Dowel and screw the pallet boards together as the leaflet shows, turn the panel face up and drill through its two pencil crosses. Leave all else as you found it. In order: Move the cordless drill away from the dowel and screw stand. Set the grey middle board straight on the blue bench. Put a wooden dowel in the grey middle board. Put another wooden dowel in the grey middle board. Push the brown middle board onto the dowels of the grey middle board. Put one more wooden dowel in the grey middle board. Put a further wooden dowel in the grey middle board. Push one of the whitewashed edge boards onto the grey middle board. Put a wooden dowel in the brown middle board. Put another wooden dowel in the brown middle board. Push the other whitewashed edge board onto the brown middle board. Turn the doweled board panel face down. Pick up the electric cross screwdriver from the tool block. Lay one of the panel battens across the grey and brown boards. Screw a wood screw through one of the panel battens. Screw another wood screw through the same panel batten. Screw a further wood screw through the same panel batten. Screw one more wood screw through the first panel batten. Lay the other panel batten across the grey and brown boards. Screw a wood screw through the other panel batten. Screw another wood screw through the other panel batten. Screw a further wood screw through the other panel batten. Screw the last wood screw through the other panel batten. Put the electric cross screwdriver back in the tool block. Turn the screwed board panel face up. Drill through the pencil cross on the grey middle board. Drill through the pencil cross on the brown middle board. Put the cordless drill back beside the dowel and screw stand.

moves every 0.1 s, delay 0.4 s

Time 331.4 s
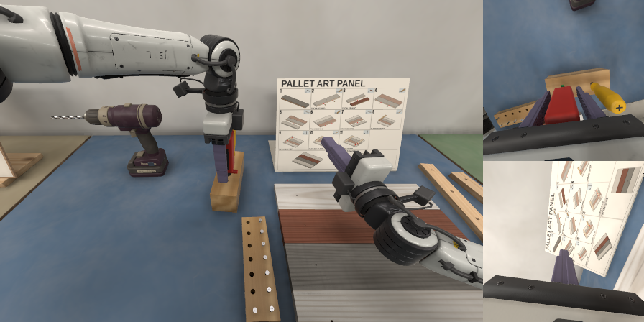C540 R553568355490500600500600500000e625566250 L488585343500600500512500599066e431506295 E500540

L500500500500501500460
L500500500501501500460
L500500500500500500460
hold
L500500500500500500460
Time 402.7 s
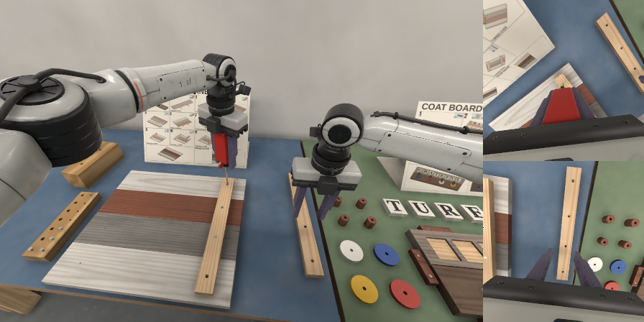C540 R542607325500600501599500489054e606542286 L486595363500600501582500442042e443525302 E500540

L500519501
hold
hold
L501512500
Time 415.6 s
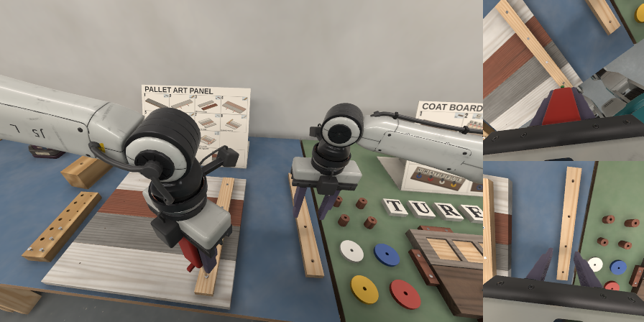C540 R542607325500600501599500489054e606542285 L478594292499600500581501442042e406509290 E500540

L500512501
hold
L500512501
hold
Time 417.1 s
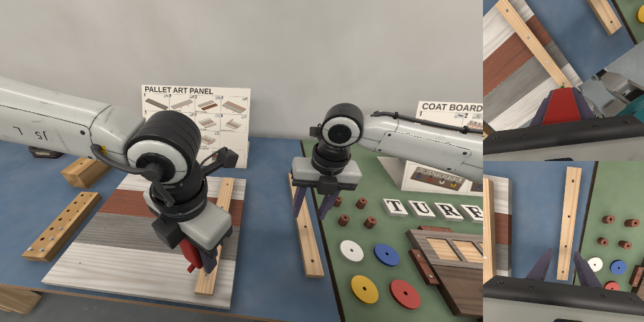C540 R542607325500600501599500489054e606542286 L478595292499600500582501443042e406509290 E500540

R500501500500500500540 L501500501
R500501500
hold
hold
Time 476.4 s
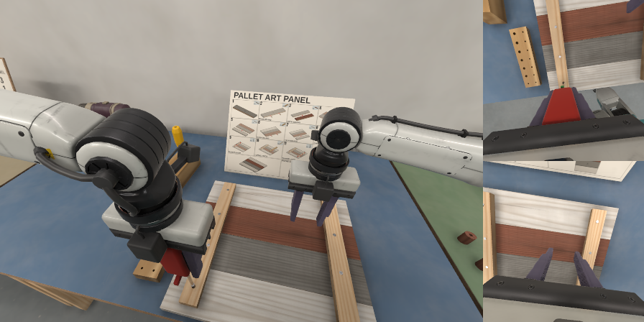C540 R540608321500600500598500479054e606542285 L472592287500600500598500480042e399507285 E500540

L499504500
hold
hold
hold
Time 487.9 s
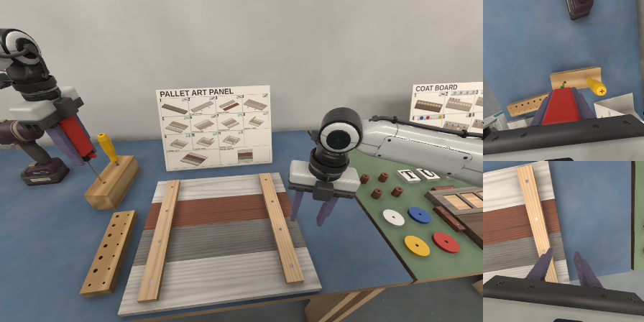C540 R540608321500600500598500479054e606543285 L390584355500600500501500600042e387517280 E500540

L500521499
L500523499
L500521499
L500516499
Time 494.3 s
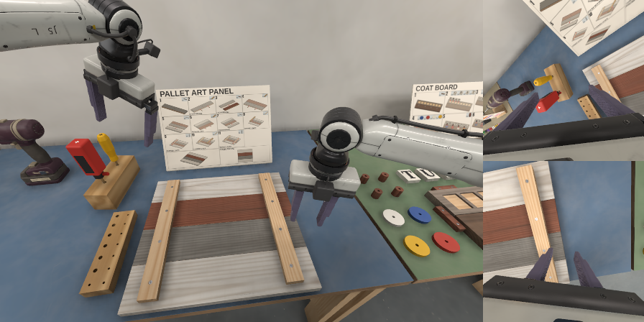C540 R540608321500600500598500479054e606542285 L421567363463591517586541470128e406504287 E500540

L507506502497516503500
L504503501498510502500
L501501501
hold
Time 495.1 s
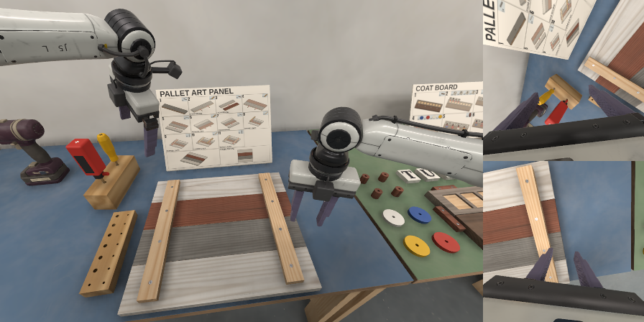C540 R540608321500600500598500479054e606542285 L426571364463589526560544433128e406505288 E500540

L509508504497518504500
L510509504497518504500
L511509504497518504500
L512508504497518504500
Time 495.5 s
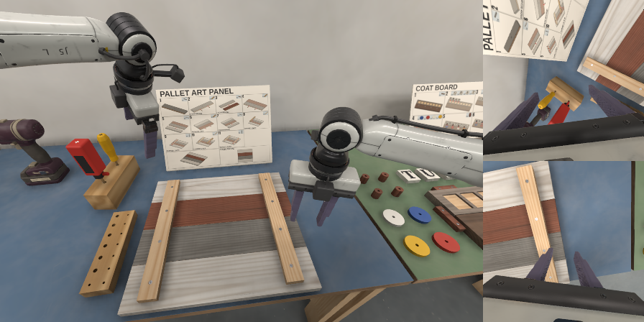C540 R540608321500600500598500479054e606542285 L428572365464589528551544426128e405506288 E500540

L512509503497518504500
L513510504497518504500e502500501
L513510504497517504500
L513509504497517504500
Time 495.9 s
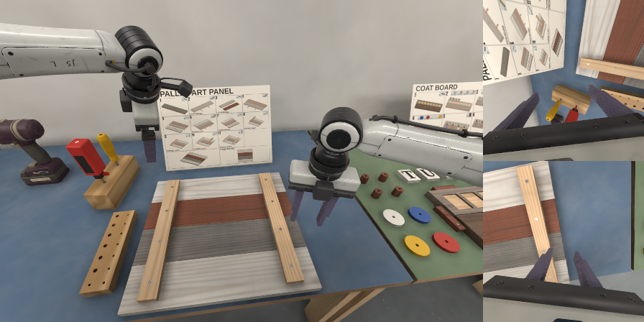C540 R540608321500600500598500479054e606542285 L432576367467588534525543413128e405507288 E500540

L514510504497518504500
L515511505497518504500
L516511505497518504500
L516511505497518504500
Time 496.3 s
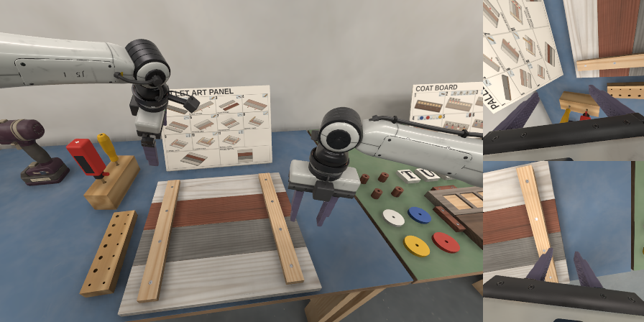C540 R540608321500600500598500479054e606542285 L438580368471588538498539408128e406508289 E500540

L516511505497518504500
L517512505497518504500
L518512504497517505500
L518512505498517505500
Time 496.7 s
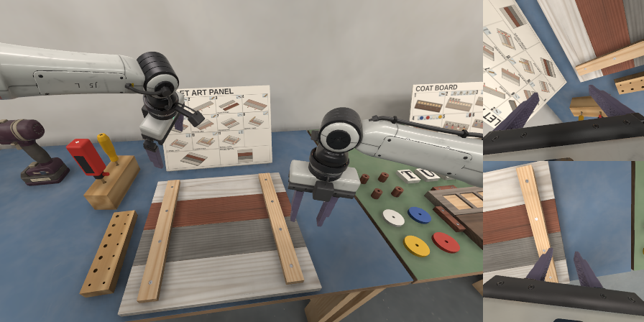C540 R540608321500600500598500479054e606543285 L445585370476588541470533411128e408511291 E500540

L518512505497518504500
L518512505497518504500
L519513504497517504500
L520513505497518505500
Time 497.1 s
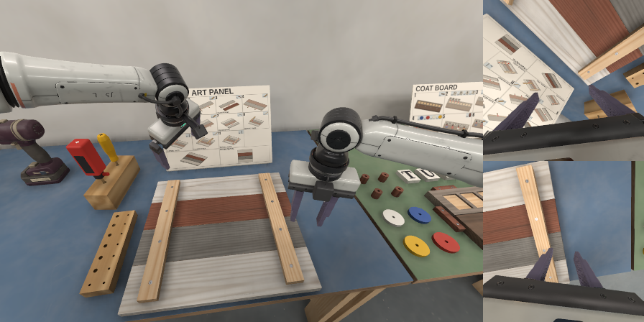C540 R540608321500600500598500479054e606543285 L451589372481589542447527420128e411513293 E500540

L520512505497518505500
L520513505497517504500
L520513504497517504500
L520513504497518505500
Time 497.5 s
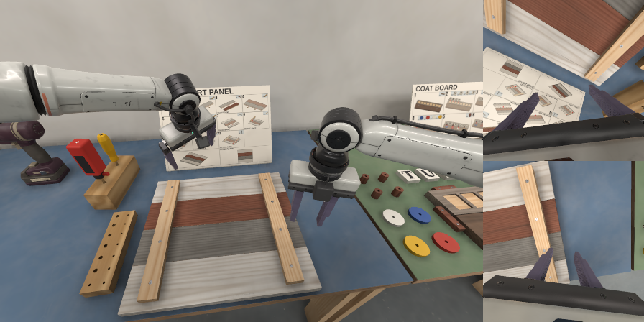C540 R540608321500600500598500479054e606543285 L459595374486589543425519436128e416517296 E500540

L520513505497518505500
L520513505497518504500
L519512504497516504500
L511507503498510503500
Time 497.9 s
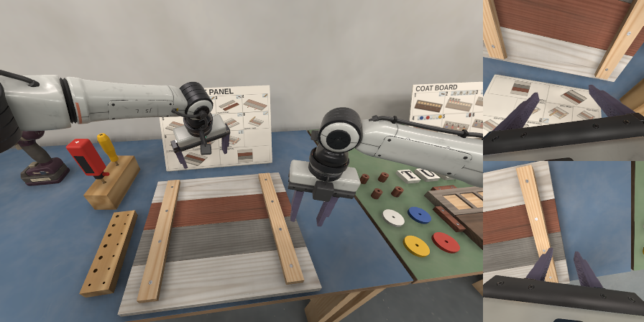C540 R540608321500600500598500479054e606543285 L469601377492591541408509461128e422522299 E500540

L504502501
hold
hold
hold
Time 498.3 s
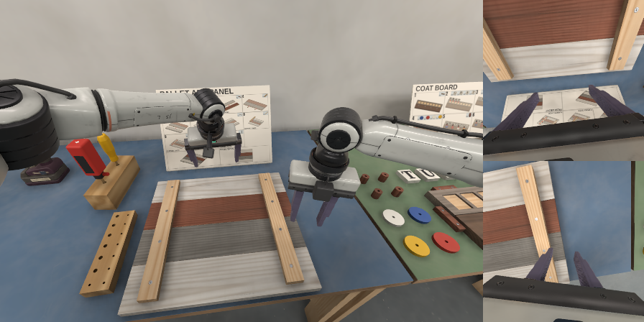C540 R540608321500600500598500479054e606542285 L478607379496593538401501487128e430527301 E500540

L499516503
L498531506500499500500
L498534505
L499528503
L500521500501500500500
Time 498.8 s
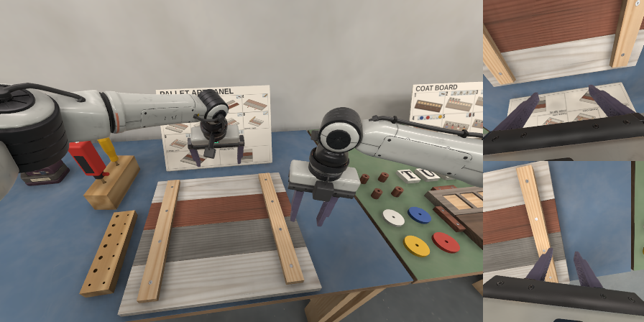C540 R540608321500600500598500479054e606543285 L479608379496593537401500490128e431528301 E500540

L500515496
L501508489
Re500500500 L502503481e490489499
L504502467
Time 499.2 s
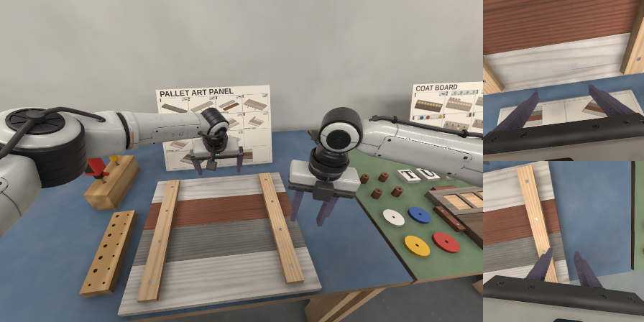C540 R540608321500600500598500479054e606542285 L478619381496593537401500489128e434536302 E500540

L506502458
L506502456
L505503456
L505503456
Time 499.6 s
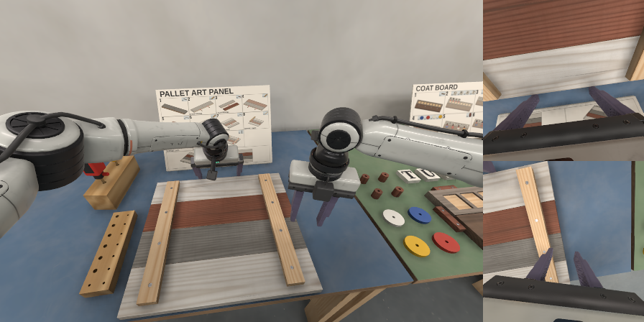C540 R540608321500600500598500479054e606543285 L478624379496592539401500489128e432535301 E500540

L505503457
L504503463
L503503472
L502503482
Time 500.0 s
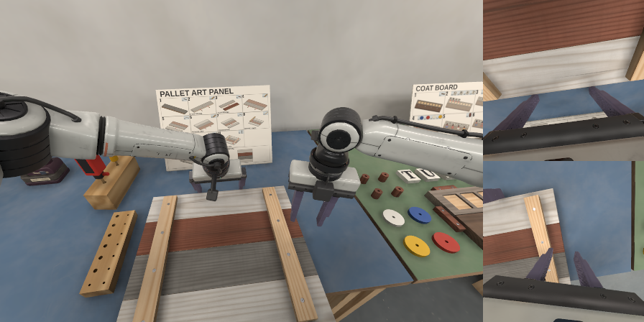C540 R540608321500600500598500479054e606542285 L480624362496592539401500489128e425529300 E500540

L501501490
L501494495
L501484497
L501473499
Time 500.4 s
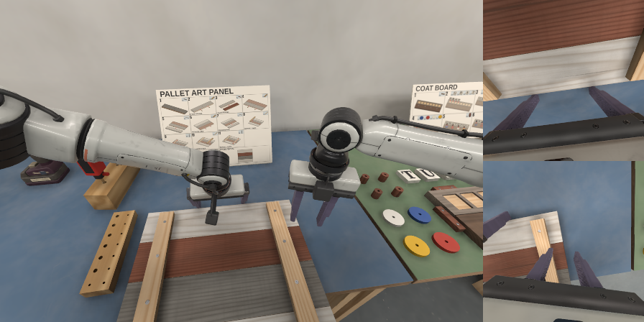C540 R540608321500600500598500479054e606542285 L482624346496592539401501489128e422526299 E500540

L499471502
L500481502
hold
hold
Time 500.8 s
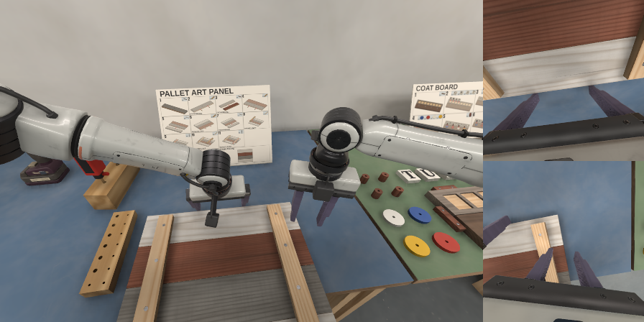C540 R540608321500600500598500479054e606542285 L482623344496593538401500489128e422523299 E500540

hold
L500500500
hold
B494500495
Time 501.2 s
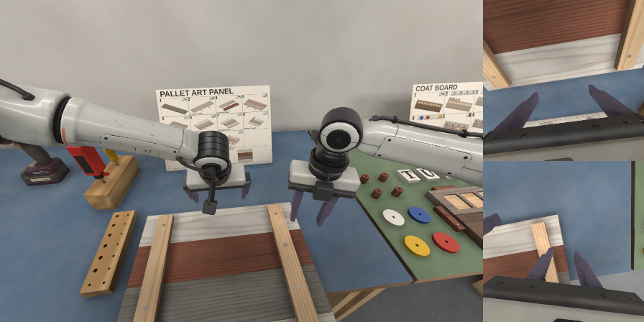C540 R540608321500600500598500479054e606542285 L482613344496593537401500489128e420519298 E500540

B482500487
L500499499 B469501478
L501498498 B458501470
B449502464
R501500499 B442502459
B438502456
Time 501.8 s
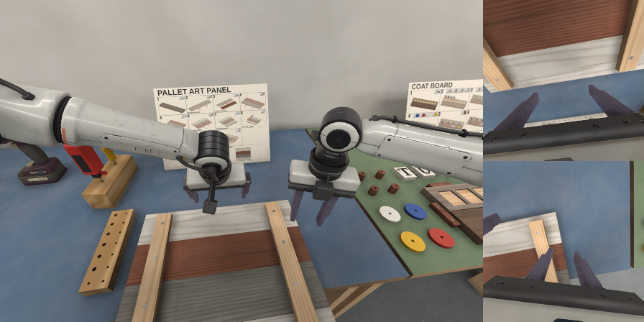C540 R540608321500600500598500479054e606542284 L482613344496593537401500489128e420519297 E500540

B438502455
B440503456
B444503459
B450502464
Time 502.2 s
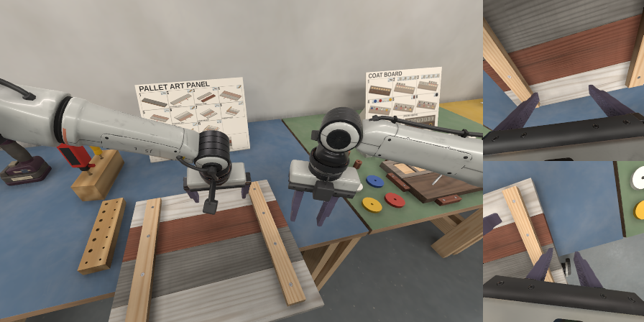C540 R540608321500600500598500479054e606542285 L482613344496593537401500489128e420519298 E500540

B460501470
B471501478
B483500487
R499500502 L499501501 B493500497
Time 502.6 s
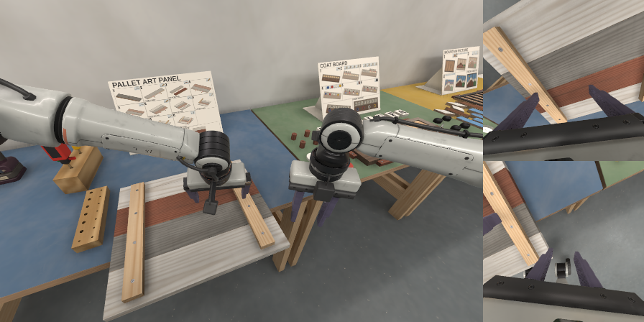C540 R540608321500600500598500479054e606543285 L482613345496593537401500489128e420519298 E500540

B497500507
L499501501 B493500519
R499500499 B487500530
L499499499 B482499541
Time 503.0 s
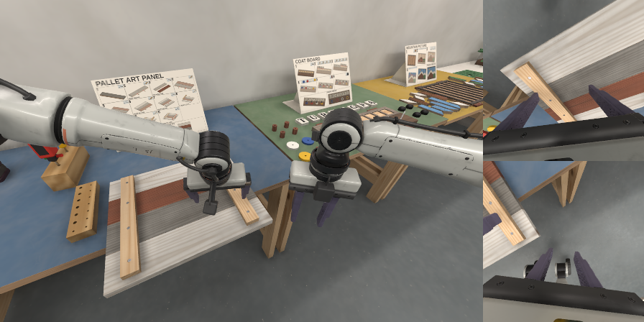C540 R540608321500600501598500479054e606543284 L482613345496593538401500489128e421519298 E500540

R499500500 B478499550
L499500500500499500500 B474499558
B471498565
R499499499 B469498570
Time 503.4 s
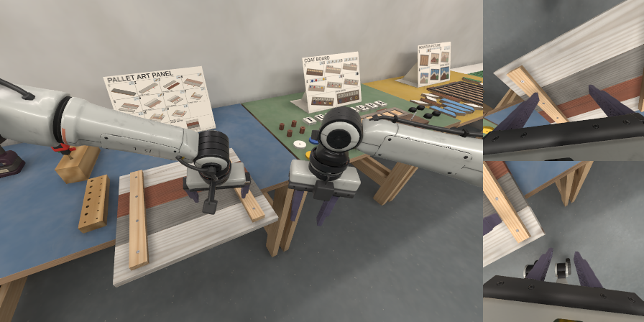C540 R540608321500600500598500479054e606542285 L482613344496593537401500489128e420519298 E500540

B468498574
B468498576
B468497576
B468497574
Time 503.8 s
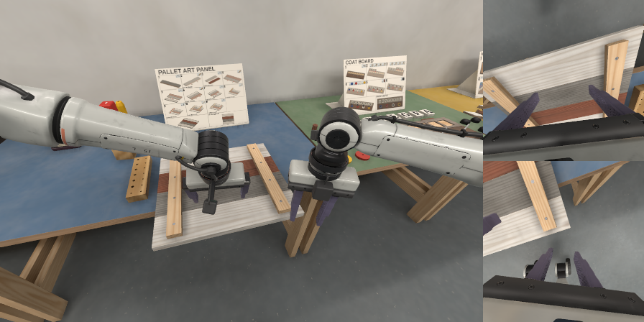C540 R540608321500600500598500479054e606543285 L482613345496593537401500488128e420519298 E500540

B470498570
B472499565
B475499558
B478499550
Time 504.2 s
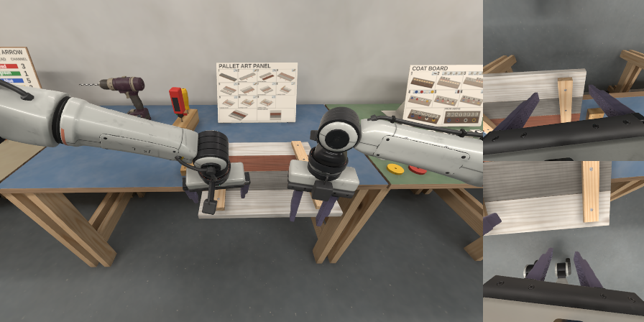C540 R540608321500600500598500479054e606543285 L482613345496593537401500488128e420519298 E500540

B483499541
B487499531
R501501500 L501501500 B492500520
hold
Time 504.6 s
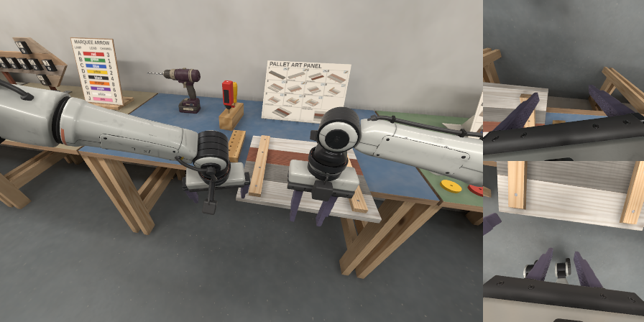C540 R540608321500600500598500479054e604542286 L482613345496593537401500488128e418519295 E500540

R501500500 L501500501
hold
L501500500500501500500
L500500499
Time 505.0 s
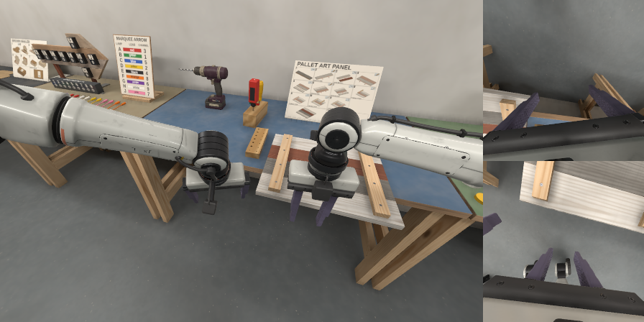C540 R540608321500600500598500479054e606543285 L482613345496593538401500488128e420519298 E500540

L500500500500500500500
L500500500
hold
hold
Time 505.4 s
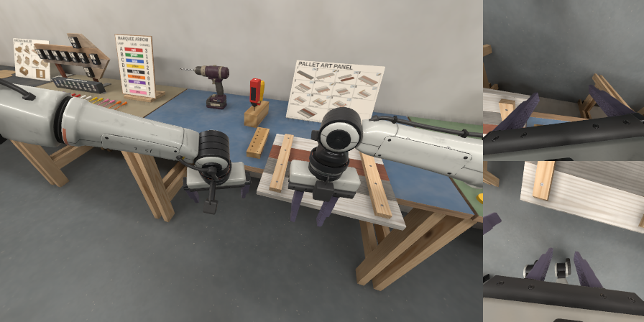C540 R540608321500600500598500479054e606543285 L482613345496593537401500489128e420519298 E500540

hold
R512506504505494498500 L481495500
R524512508510488496500 L461490500
R528513509512487495500 L454488500
R527512509512487495500 L458490500
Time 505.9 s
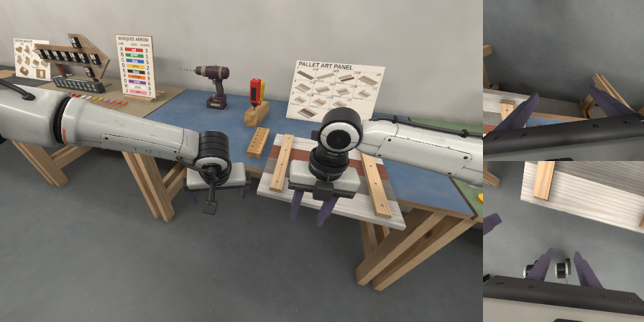C540 R540608321500600500598500479054e606542285 L482613345496593537401500489128e420519298 E500540

R526512509512487495500 L474494500
R525512508513488494500
R523511508513488493500
R522510507512488493500
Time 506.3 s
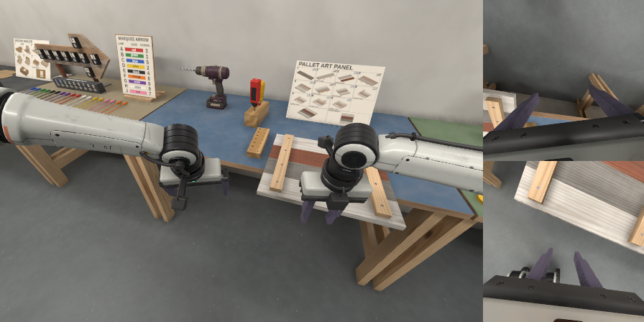C540 R550612325505599515600496495054e612543280 L467609345496593538401501489128e408517293 E500540

R520508506512489492500
R517508505512489491500
R515507504512489491500
R514507503512490491500
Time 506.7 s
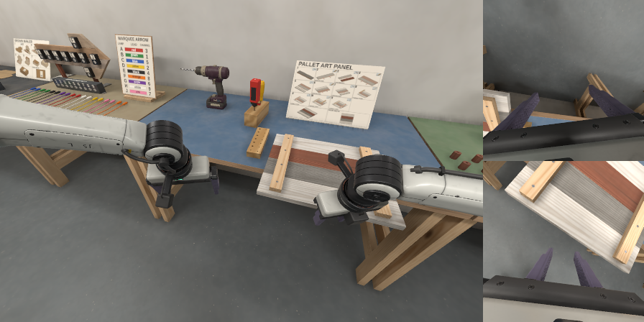C540 R560617328509593535598486513054e619545271 L462608344496593538401500489128e402516290 E500540

R512506503512490490500
R510505503512490489500
R508504502512490489500
R506503501511491489500
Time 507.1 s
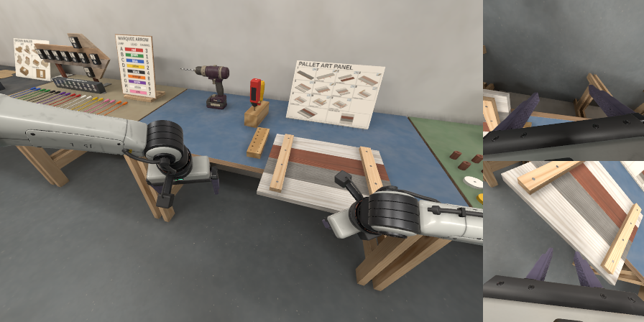C540 R568621330514584553592469525054e624547264 L462608344496593537401500489128e402516290 E500540

R504502501511492488500
R502502501511492487500
R500501501511492487500
R499500501511492487500
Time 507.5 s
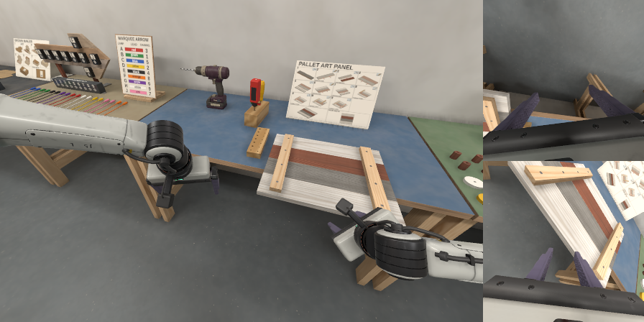C540 R572623331517570569581450531054e626550259 L462608345496593537401500489128e402516290 E500540

R497500501511493487500e491512509
R494500501511494486500
R492499502510495485500
R491499502510496485500
